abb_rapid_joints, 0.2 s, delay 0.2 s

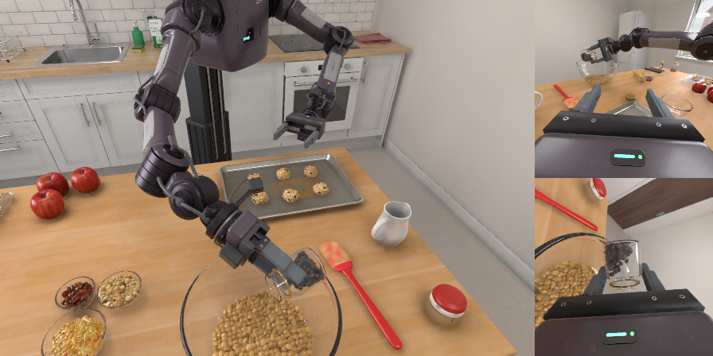R joints 24 52 14 50 -46 -1 -44, 643 -656 173, 92 -1 -40, 38 -26 89, 61. L joints 65 13 -110 85 22 15 -112, 431 -255 172, 6 -100 0, -100 -6 0, 82. Torso joints 854. Camera 770 -935 597, -42 69 -59, 85 53 0
T_ROB_R: MoveAbsJ [23.9,51.7,14.0,50.2,-45.7,-1.2,-44.4], vmax, fine, tool0;
T_ROB_R: g_MoveTo 60.7;
T_ROB_L: MoveAbsJ [65.2,13.1,-109.8,84.5,21.9,15.4,-112.5], vmax, fine, tool0;
T_ROB_L: g_MoveTo 82.2;
Set_torso [854.0];

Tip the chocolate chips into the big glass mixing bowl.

T_ROB_R: MoveAbsJ [27.4,49.3,18.2,46.3,-47.9,-2.5,-34.0], vmax, fine, tool0;
T_ROB_R: g_MoveTo 51.2;
T_ROB_L: MoveAbsJ [65.2,13.1,-109.8,84.6,21.9,15.3,-112.5], vmax, fine, tool0;
